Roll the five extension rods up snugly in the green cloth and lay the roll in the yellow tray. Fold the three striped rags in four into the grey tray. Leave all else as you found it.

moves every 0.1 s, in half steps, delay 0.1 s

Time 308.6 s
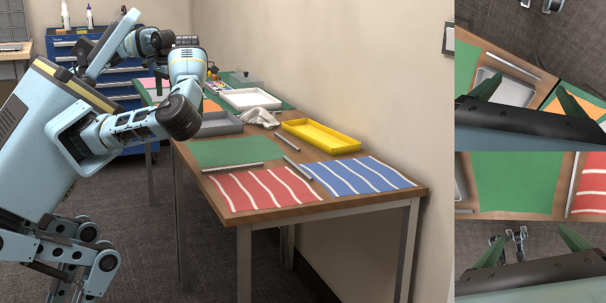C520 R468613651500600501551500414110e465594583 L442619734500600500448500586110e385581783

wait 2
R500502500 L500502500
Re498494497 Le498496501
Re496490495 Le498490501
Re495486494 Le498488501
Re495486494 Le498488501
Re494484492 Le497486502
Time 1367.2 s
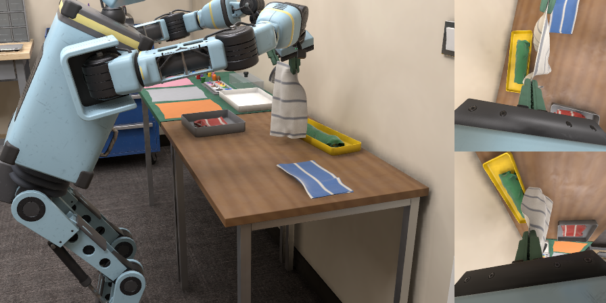C520 R553583671512584552409530473002e504550579 L542584706538588472409530472002e451555748

R489520493502500496500 L489522493502498496500
R484522490 L485522491
R480524490500500497500 L481524492500500497500
R480528488500500497500 L480526490500500497500
R477528487502500496500 L477528490500500497500e485510520
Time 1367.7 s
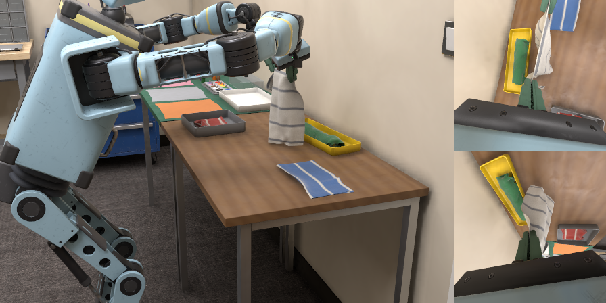C520 R550589669515583553410533473002e504553572 L539591704540588473410533472002e448559752

R475528487502500496500 L475528487502500496500e483508521
R473530485502500496500e498504466 L472530487502500496500e479510522
R470530485501500494500 L470530485502500496500
R469528483 L470530485502500496500
R465536482500500497500 L468536485502500496500
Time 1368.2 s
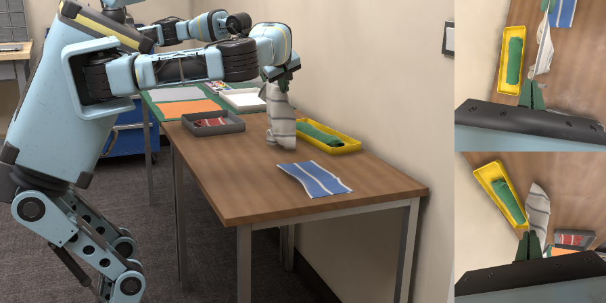C520 R543597665518582554411537473002e503555563 L531599701544586475411537473002e443562757

R465532482500500497500 L466532483
R464532483499500496500 L464532483502498496500
R462534481499500496500 L462534481502498496500
R462536481501500494500 L462536481502500496500
R461536480501500494500 L461536480502500496500
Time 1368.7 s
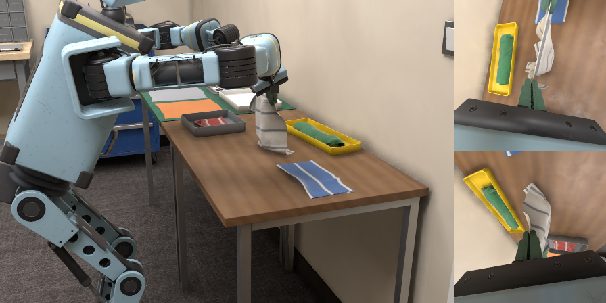C520 R533606660521581554412540474002e502557555 L522608696547585477413541473002e439566761

R461536480 L461536480502500496500
R461536480499500496500 L462536481502500496500
R461538480499500496500e493510475 L461538480502500496500
R461536480501500494500e493510478 L461536480502500496500e492510506
R460536478501502494500 L461538480502500496500e494514502
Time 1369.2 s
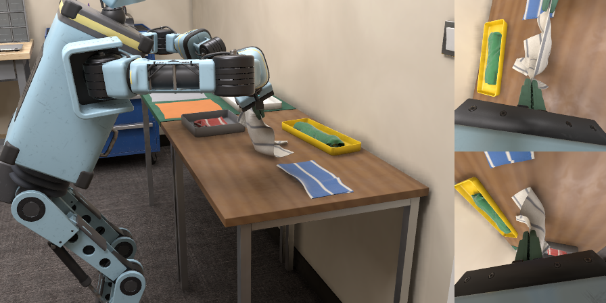C520 R523616655525580554414544474002e500561548 L512618690550584478414545474002e436570763

R461536480499502496500 L461536480502498496500
R463536478499500496500 L461538480503498498500
R463534478499500496500 L462536481503500498500
R461534480498502497500 L464534480502500496500
R462534481498502497500 L463534478
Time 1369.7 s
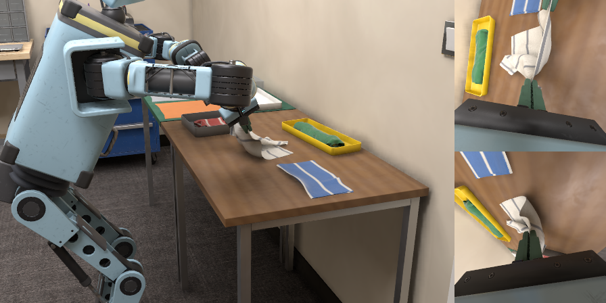C520 R513626649529579553416548475002e498567544 L501627685553583480416548475002e435577763

R464534480498502497500 L464532480503500498500
R464532480 L465532482
R464530480498500497500 L465532482502498499500e504522492
R465530482498500497500e495518494 L467530480502498499500e505520491
R468528482498502497500 L468528482
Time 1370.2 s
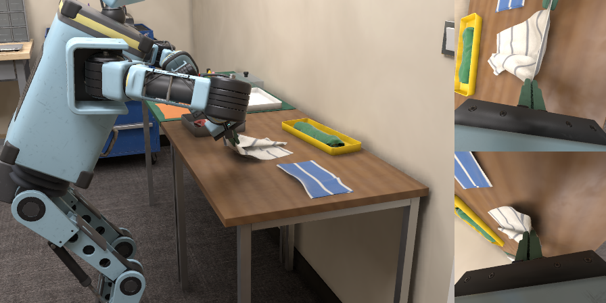C520 R503635643532580551417550475002e497574541 L492636679555582482417550474002e436583761

R472526484 L469528483
R472526484497502500500 L470528485
R473524485 L473524485503498500500
R475524487497502500500 L476522486
R477522487 L477522487
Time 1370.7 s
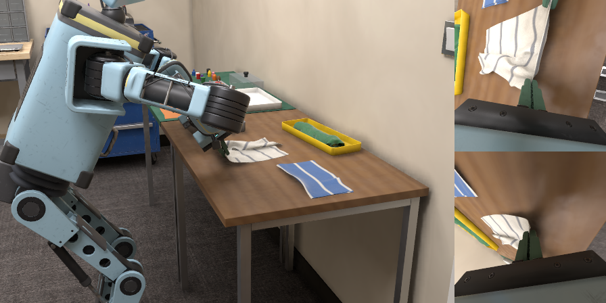C520 R495642639534580549417550475002e495579539 L484643675555582484417550475002e437590758

R479518489499502498500 L480520490
R483516491 L483516491
R489510496499500498500 L489510493
hold
hold
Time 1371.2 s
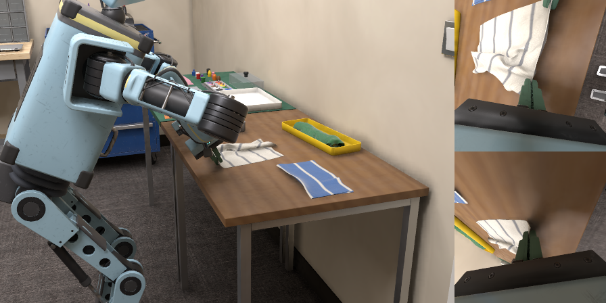C520 R491646637535581548417550475002e494583539 L480647672555582484417550475002e437593757

hold
hold
hold
L500500503
hold
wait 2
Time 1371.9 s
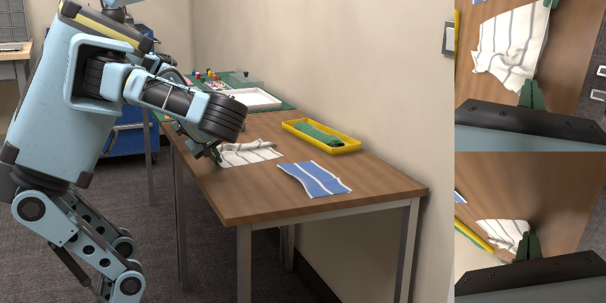C520 R491646637535581548417550475002e494583539 L480647673555582484417550475002e436593757

L502502499501500502510
L500500497501500502514
L493488501
L485474504500500500507e503482508
Re504492502 L485464507502500506500
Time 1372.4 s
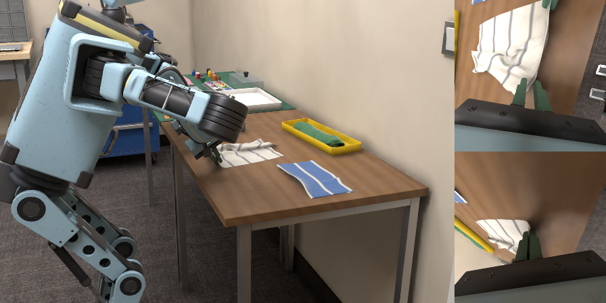C520 R491646637535581548417550475002e494583539 L478644673554583484417550475023e437592758

L489460506504500515505
L502464506504502518500
L511474507504508518504
L519482508504510518500
L525488509502510516504
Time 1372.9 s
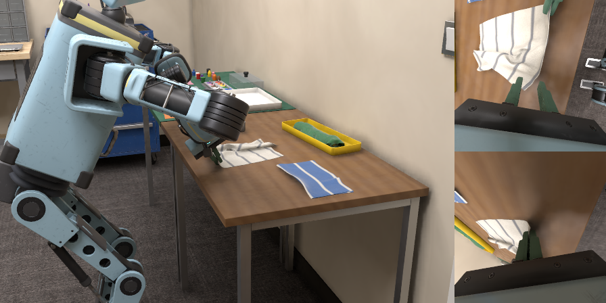C520 R491646637535581548417550475002e495582540 L479636675541590485410538480032e440582758

L525496509502512516500
L526498510502512516503
L527500509502512516500
L529502508504512515503
L527502509505510516500
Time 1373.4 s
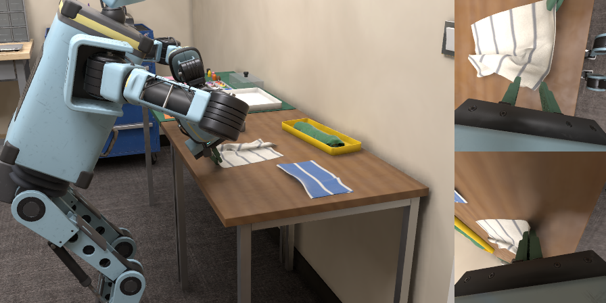C520 R491646637535581548417550475002e495582540 L486636677526595484403524491042e442578757

L527502509505510516503
L529500508504512515500
L529502508504512515500
L529508508505512513500
L529514508505512513504
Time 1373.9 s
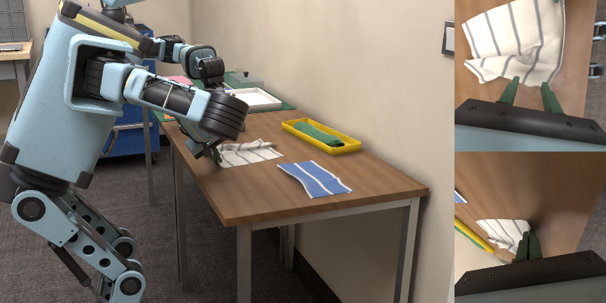C520 R491646637535581548417550475002e495582540 L494637680510599486401510502045e447576752

L529518508505512513500
L527518505506510511500
L521516504505506509500
L515512503502504506500
hold
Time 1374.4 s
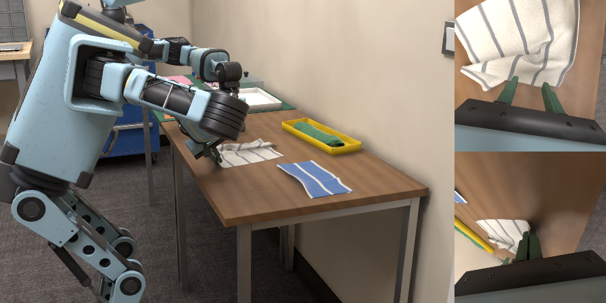C520 R491646637535581548417550475002e495582540 L500641681499599489401500510049e452577746

L501502502501502502500
hold
hold
L500504500
L497510500
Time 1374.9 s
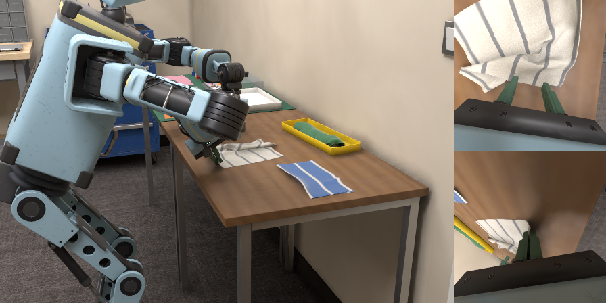C520 R491646637535581548417550475002e495582540 L500641681498599490401499511049e452577746

L494516499500498497500
L494520499
L496524501
L497524500
L499520498
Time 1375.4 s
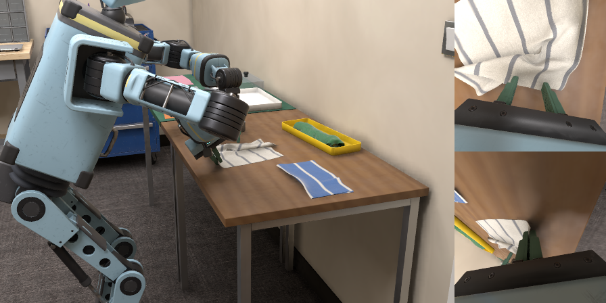C520 R491646637535581548417550475002e495582540 L499647681500600490401501510049e452580746

L500514500
hold
hold
hold
L500502500
L500504500
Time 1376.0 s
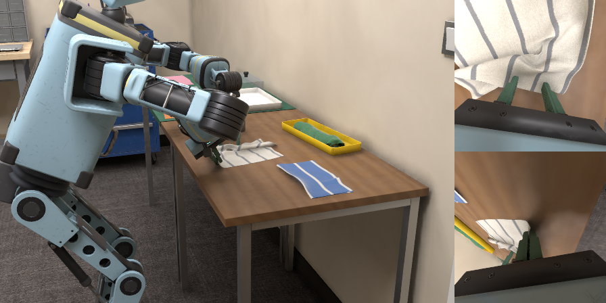C520 R491646637535581548417550475002e495582540 L499649681500600490401501510049e451581746

L500506500
L500508500
L500508500
L500510500
hold
hold
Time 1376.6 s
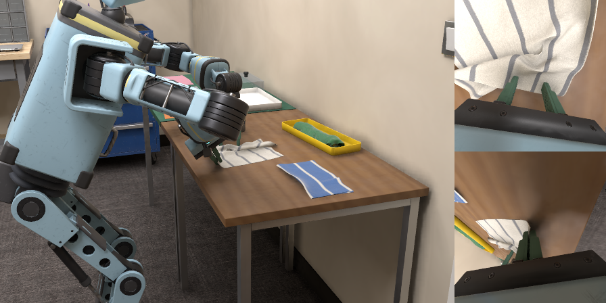C520 R491646637535581548417550475002e495582540 L499650681499600490401500510049e452581745

L500508500
L500508500498500501500
hold
L500506500
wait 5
L500508500501500502500
hold
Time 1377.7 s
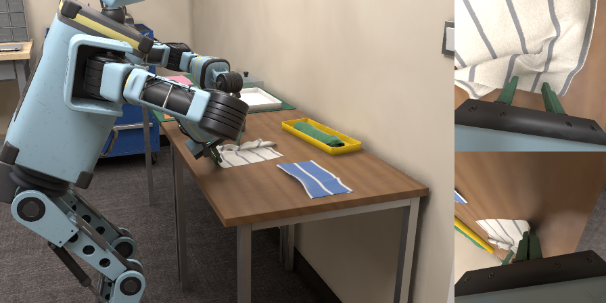C520 R491646637535581548417550475002e495582540 L499650681498599490401500510049e452582745

hold
L500506500
hold
hold
hold
L500508500498500501493
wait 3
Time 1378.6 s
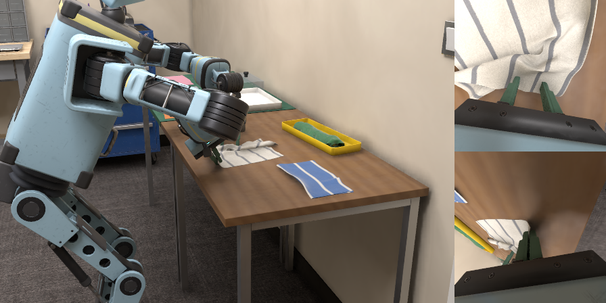C520 R491646637535581548417550475002e495582540 L499650681498599490401499510042e452582745

L497506500501500502493
hold
hold
L498508501
L498508501498500501492
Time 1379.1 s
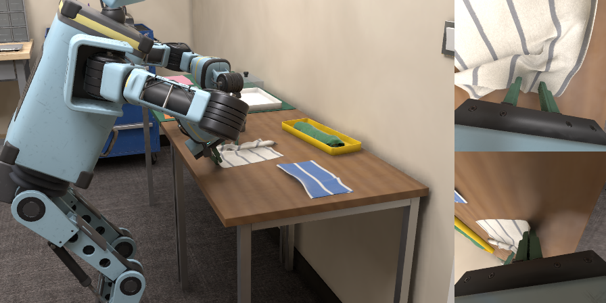C520 R491646637535581548417550475002e495582540 L499650681498600490401499510035e452582745

hold
hold
hold
L497508500501500502493
hold
hold
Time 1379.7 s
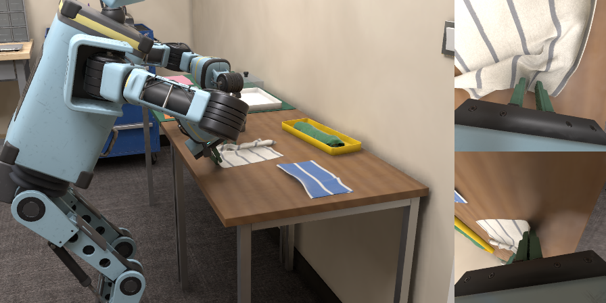C520 R491646637535581548417550475002e495582540 L499650681498599490401499510021e452582745

hold
L497506500498502501492
hold
L500508500
L500508500501500502500
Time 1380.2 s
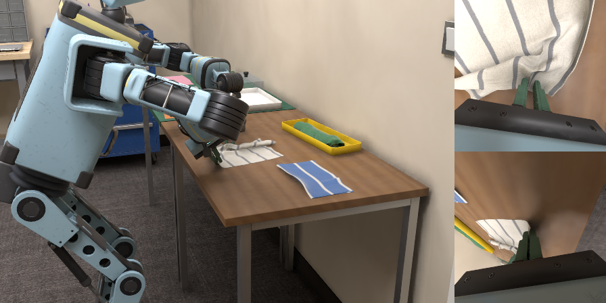C520 R491646637535581548417550475002e495582540 L499650681498599490401499511013e452582745

L498508501501500502495
hold
hold
hold
L497506500500500500495
L497508500
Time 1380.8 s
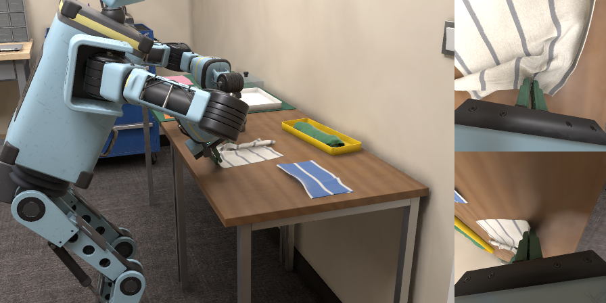C520 R491646637535581548417550475002e495582540 L500650681498599490401499511003e452582745

hold
hold
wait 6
L496502501498498501500
L493496501
L494490502496496501500
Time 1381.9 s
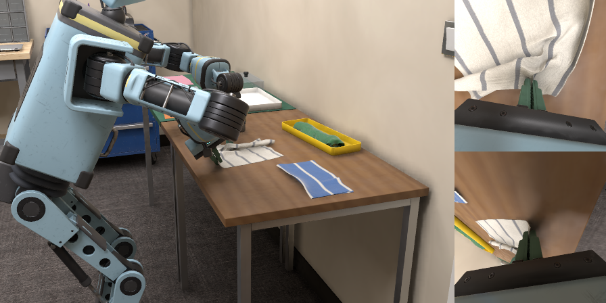C520 R491646637535581548417550475002e495582540 L499649681498599490401499510003e451582746

L497484502
L497484502497494500500
L497484502496492501500
L495482504494492499500
L494480505494490499500
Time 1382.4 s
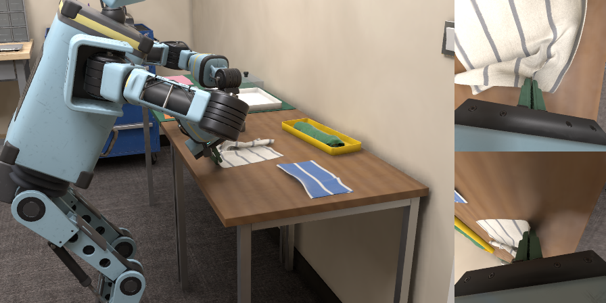C520 R491646637535581548417550475002e495582540 L498645682499599485400499505003e449580749

L492480509493486501500
L490482510493484501500
L487486513493482501500
L487488513494480499500
L486494514494478499500
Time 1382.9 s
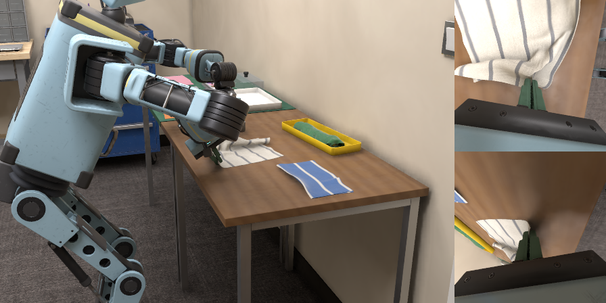C520 R491646637535581548417550475002e495582540 L495640685502598480401499489003e444579755

L483500514494478499500
L483502514494478499500
L483502514497478500500
L484504512498480501500
L486504511498482501500
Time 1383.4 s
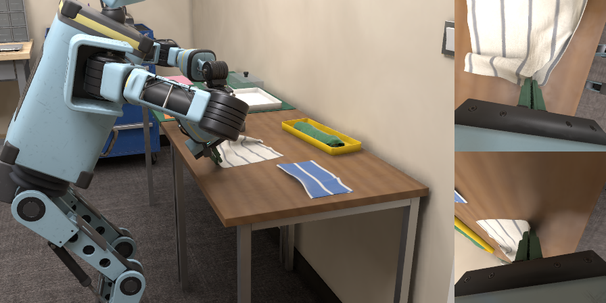C520 R491646637535581548417550475002e495582540 L490641688506597477405499470003e438581760

L487508510500486500500
L489510509502488499500
L492514506503490500500
L494516505504492502500
L495516504504494502500
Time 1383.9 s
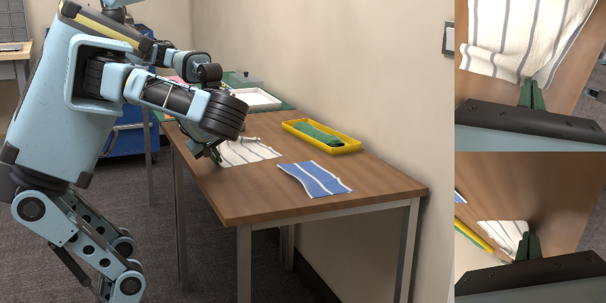C520 R491646637535581548417550475002e495582540 L488644690508597479408499460003e436582762

L495512504503496500500
L497506502
hold
hold
hold
L498498501501498502500
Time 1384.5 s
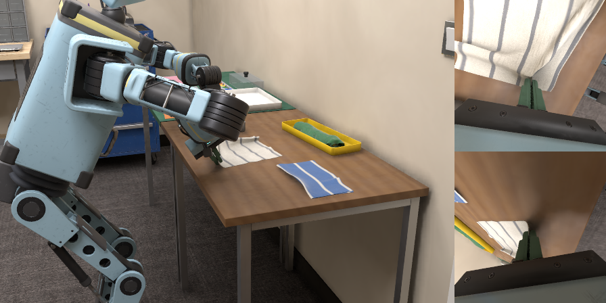C520 R491646637535581548417550475002e495582540 L487645691508598480409499458003e435582762

L497496502503496500500
L491498502503496500500
L487502503503496500500
L487506503
L487508503501496502500
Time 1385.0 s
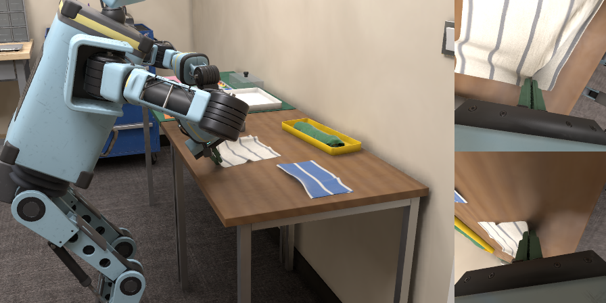C520 R491646637535581548417550475002e495582540 L485645691509598483410500456003e435582763

L484508502501496502500
L484508502504496502500
L486508501e503496498
L489510499
L492508499503500500500
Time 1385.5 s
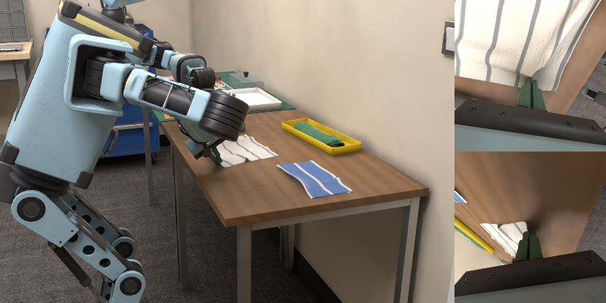C520 R491646637535581548417550475002e495582540 L481648691508599485412500453003e434582763

L490506500504498502500
hold
hold
hold
hold
R489502499 L499504498500502500510
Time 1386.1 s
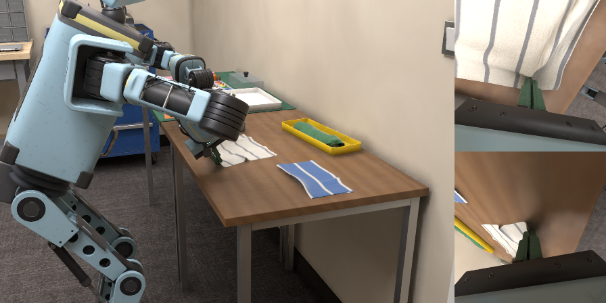C520 R491646637535581548417550475002e495582540 L480648691507599487412500453003e434583763

R479504499498500501513 L496506498497502500515
R476498496
R479488493500500503511 L497500500500500500517
R484470490497502505500 L495500497
R493466488493502508500 L495500497
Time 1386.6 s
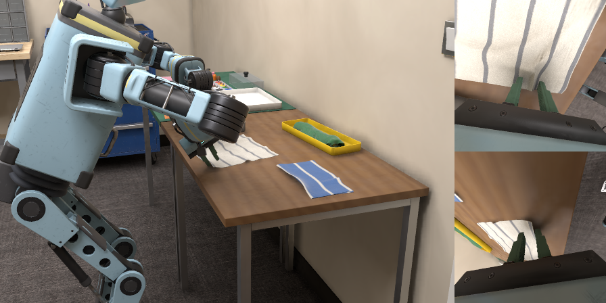C520 R486643635533582546416548475021e495581540 L479649691507599486411500454034e434583763

R497478492495502507500 L496500498
hold
hold
R501500502
R501498502500500500503 L500500500500500500512
R507488502495500504500 L497502500
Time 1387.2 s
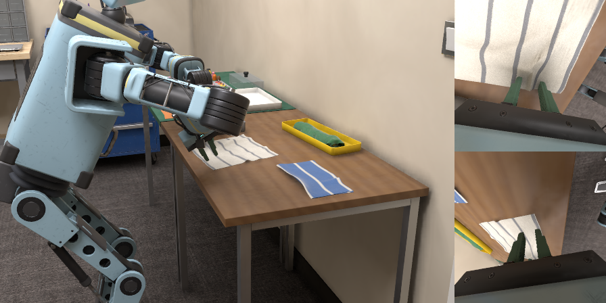C520 R486640635531584544414545475024e495579539 L478649690507599486411500454039e434583763

R511480504491500507506 L494502499500500500520
R517480509490498510500 L493502498
R523484513491496512506 L495502497
R528488516488494514500e514462522 L495500497
R534490521486492514506e518462532 L496498498
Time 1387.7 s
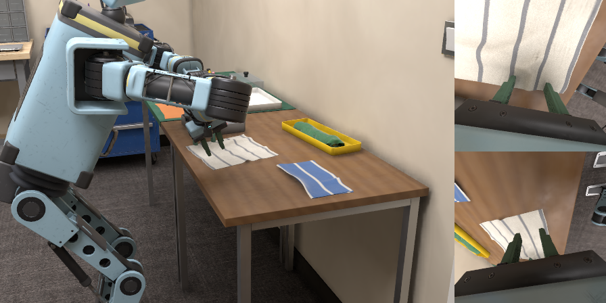C520 R491636637521590537411534469036e498571544 L477649690507599486411500454058e434584763

R538494526486492514500e518468539 L498488501
R539498528486494514506 L500478500500500500497
R538504526487494515500 L506472501
R537508524487492515504 L511468501
R534512521487494513500 L519470505
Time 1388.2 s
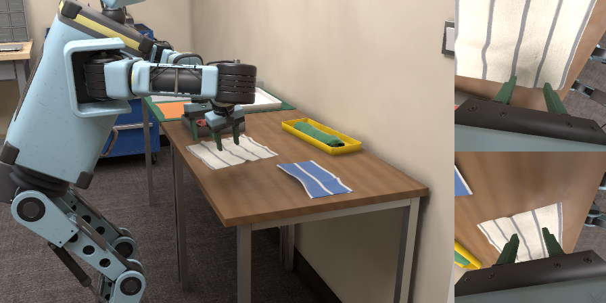C520 R501636644506596526410517459052e502566555 L478644690507599486411500454056e434581763

R533512520487496513500 L527474505
R529514518487496513500 L531484507
R525514516489496511500 L532494508
R521514514492496509500 L528502506
R517512512495496507500 L524506504
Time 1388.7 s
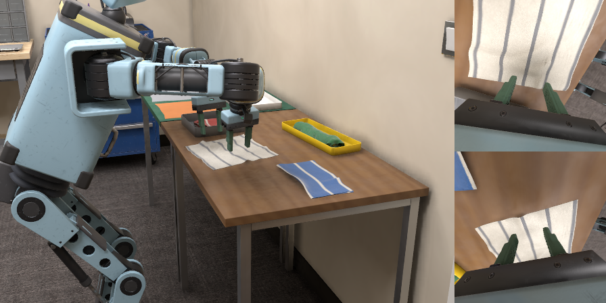C520 R508639649495599515411502454052e505567566 L485640692507599486411500454056e436579762

R512510506498496504500 L517510502
R507506502 L511510501
R503504500500500500500 L506506501
hold
hold
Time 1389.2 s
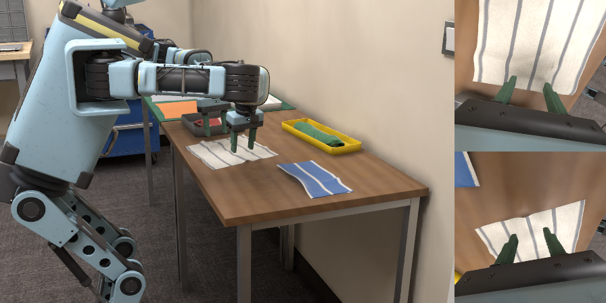C520 R510641650493599514412500453052e505569568 L488642692507599486411500454056e437580761

hold
R500504500 L500504500
R500510500499500498500 L502510499502500499500
R503516500 L502516499503500500500e505498496
R503520500496500498500 L502520499
R502522499 L503522498503500500500
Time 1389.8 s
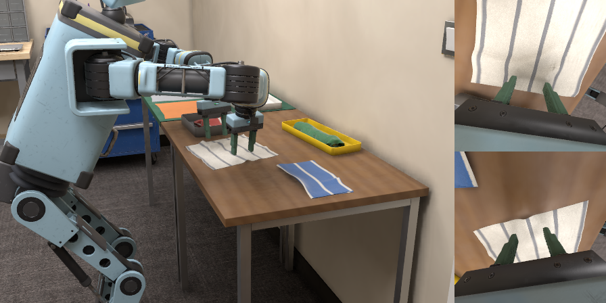C520 R510644650494599513412500453052e505570569 L488645692507599487411500454056e438580760

R500522500496500498500 L500522497504500502500
R502516499 L502516499
R502512499 L502512499
R500508500 L500508500
L500502500500500500497
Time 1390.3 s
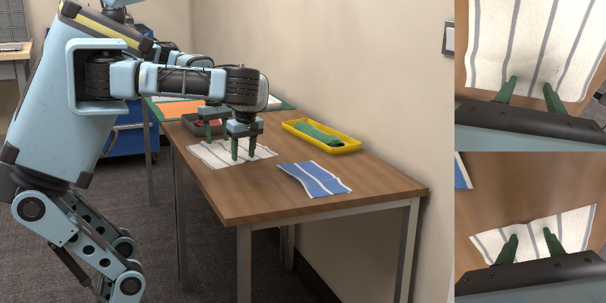C520 R510648650494599511412500453052e505572570 L489649692506599489411500454056e439582759

hold
L500500500
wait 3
L500502500
R500504500 L500504500
R500508500 L500506500
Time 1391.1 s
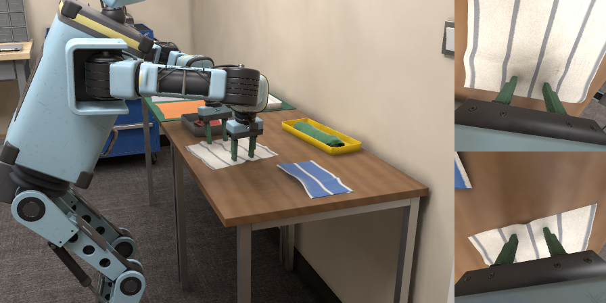C520 R510648650494599511412500453052e505572570 L489649692506599489411500454053e439583759

R500508500 L500508500
R500508500 L500510500
L500508500
hold
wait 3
L500508500501498502500
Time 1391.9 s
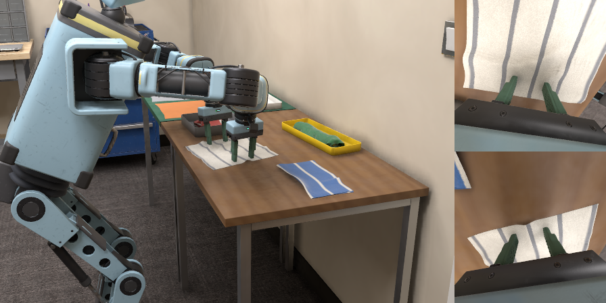C520 R510648650495599511412500453052e505572571 L489650692506599489411500454052e439583759

L500506500
L500506500500500500500
hold
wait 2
R500506500500502500493 L500508500500500500493
hold
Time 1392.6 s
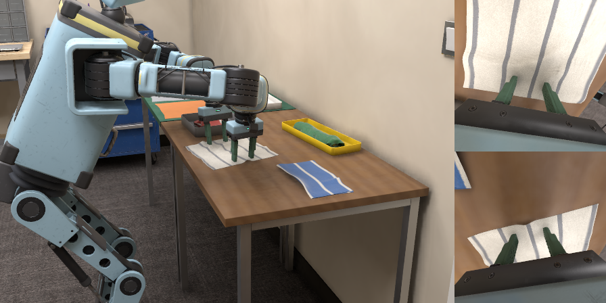C520 R510648650495599511412500453052e505572571 L489650692506599489412500453052e440583758

R500508500
hold
R502508499500500500491 L501508502500500500491
hold
hold
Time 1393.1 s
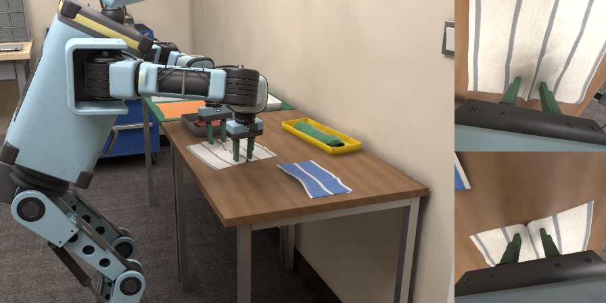C520 R510648650495599511411501454037e505572571 L489650692506599489411500454037e440583758

hold
R500508500498500501493 L500506500500500500493
hold
L501508502
hold
R500508500500500500492 L501508502500500500492
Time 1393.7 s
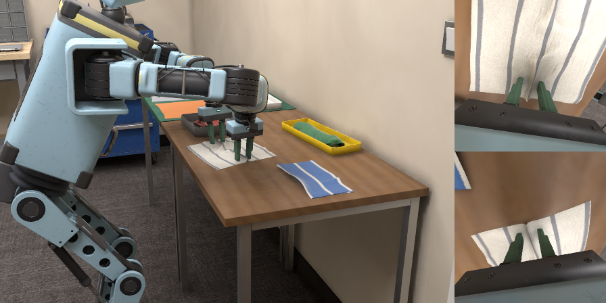C520 R510648650495599510411500454030e505572571 L489650692506599489411500454030e440583758

hold
hold
hold
R500508500501500502492 L500506503500498500492
hold
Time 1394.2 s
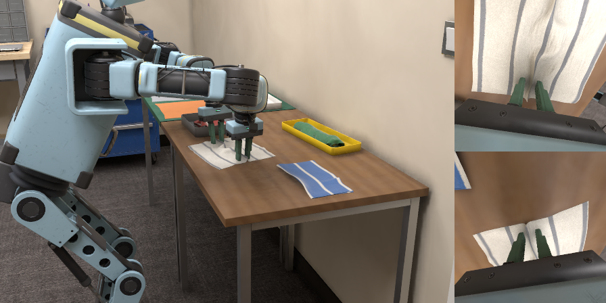C520 R510648650495599511411500454015e505572571 L489650692506599489412500453015e439583758

L501508502
hold
R500508497500500500493 L500508500501500502494
hold
R500508500498500501503
hold
